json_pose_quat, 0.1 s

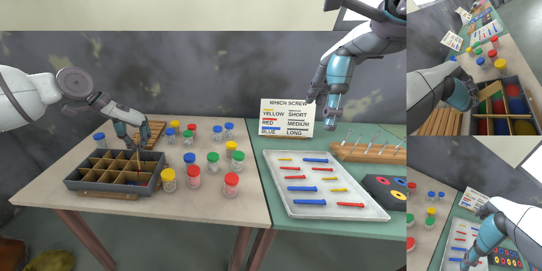R 670 -116 306, 0 0 -100, 100 0 0, 119, tips 21 -14 152, 30 130 154, 6 130 155. L 623 402 106, 0 1 -100, -58 81 1, 0, tips 21 -48 153, 33 -67 155, 8 -66 154. Camera 260 29 455, 79 27 -55, 32 -95 0
{"right": {"position": [0.670, -0.116, 0.306], "rotation": [0.000, -0.707, -0.707, 0.000], "gripper": 0.119, "thumb": [0.021, -0.014, 0.152], "index": [0.030, 0.130, 0.154], "middle": [0.006, 0.130, 0.155]}, "left": {"position": [0.623, 0.402, 0.106], "rotation": [0.001, -0.307, 0.952, 0.003], "gripper": 0.000, "thumb": [0.021, -0.048, 0.153], "index": [0.033, -0.067, 0.155], "middle": [0.008, -0.066, 0.154]}}

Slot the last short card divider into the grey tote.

{"left": {"position": [0.607, 0.390, 0.106], "rotation": [-0.003, -0.227, 0.974, 0.003], "thumb": [0.022, -0.061, 0.149], "index": [0.032, -0.061, 0.152], "middle": [0.008, -0.059, 0.151]}}
